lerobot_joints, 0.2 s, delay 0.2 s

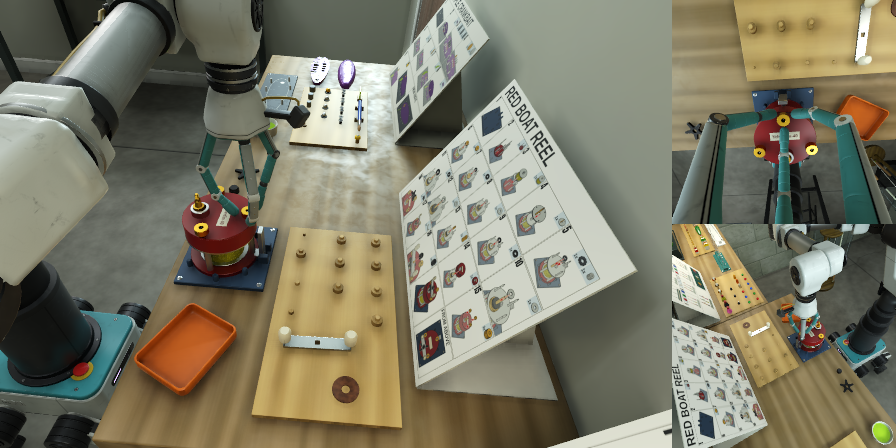R joints 95 28 -79 118 93 -100 -147, 513 -5 110, 0 0 -100, -54 -84 0, 26, tips 0 -19 199, 16 10 200, -17 10 200. Torso joints 260. Base. Camera 662 -470 530, -2 73 -68, 99 8 6
{"j1.pos": 94.6, "j2.pos": 27.5, "j3.pos": -78.8, "j4.pos": 117.5, "j5.pos": 92.9, "j6.pos": -100.1, "j7.pos": -147.5, "grip.pos": 15, "thumb_x.pos": 0.0, "thumb_y.pos": -19.4, "thumb_z.pos": 199.1, "index_x.pos": 16.2, "index_y.pos": 9.9, "index_z.pos": 200.0, "middle_x.pos": -16.6, "middle_y.pos": 10.1, "middle_z.pos": 199.6, "t1.pos": 260.0, "forward.pos": 0.0, "left.pos": 0.0, "turn_left.pos": 0.0}

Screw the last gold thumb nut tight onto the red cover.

{"j1.pos": 94.6, "j2.pos": 27.6, "j3.pos": -78.8, "j4.pos": 117.5, "j5.pos": 92.9, "j6.pos": -100.1, "j7.pos": -147.5, "grip.pos": 9, "thumb_x.pos": 0.0, "thumb_y.pos": -14.4, "thumb_z.pos": 199.8, "index_x.pos": 11.2, "index_y.pos": 6.9, "index_z.pos": 200.0, "middle_x.pos": -12.6, "middle_y.pos": 7.1, "middle_z.pos": 199.6, "t1.pos": 260.0, "forward.pos": 0.0, "left.pos": 0.1, "turn_left.pos": 0.0}
